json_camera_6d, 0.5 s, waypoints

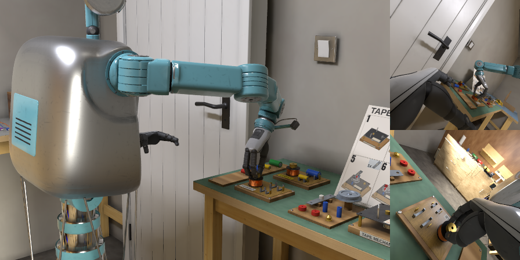R 190 133 1538, 0 98 22, -66 17 -73, 18, tips 15 29 124, 24 63 125, 6 62 125. L -120 56 1748, 50 33 -80, -86 29 -42, 96, tips 15 12 123, 21 -106 124, 4 -106 125. Base. Camera 1342, 0 -98 -22
{"right": {"position": [0.190, 0.133, 1.538], "rotation": [0.752, 0.144, -0.643, -0.659, 0.168, -0.733], "gripper": 0.018, "thumb": [0.015, 0.029, 0.124], "index": [0.024, 0.063, 0.125], "middle": [0.006, 0.062, 0.125]}, "left": {"position": [-0.120, 0.056, 1.748], "rotation": [-0.096, -0.899, -0.428, -0.862, 0.290, -0.417], "gripper": 0.096, "thumb": [0.015, 0.012, 0.123], "index": [0.021, -0.106, 0.124], "middle": [0.004, -0.106, 0.125]}, "base": [0.000, 0.000, 0.000]}

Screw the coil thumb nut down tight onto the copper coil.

{"right": {"position": [0.189, 0.133, 1.537], "rotation": [0.189, 0.215, -0.958, -0.982, 0.046, -0.183], "gripper": 0.003, "thumb": [0.016, 0.041, 0.121], "index": [0.023, 0.058, 0.123], "middle": [0.006, 0.056, 0.123]}, "left": {"position": [-0.120, 0.055, 1.748], "rotation": [-0.096, -0.899, -0.428, -0.862, 0.290, -0.416], "gripper": 0.096, "thumb": [0.015, 0.012, 0.123], "index": [0.021, -0.106, 0.124], "middle": [0.004, -0.106, 0.125]}, "base": [0.000, 0.000, 0.000]}
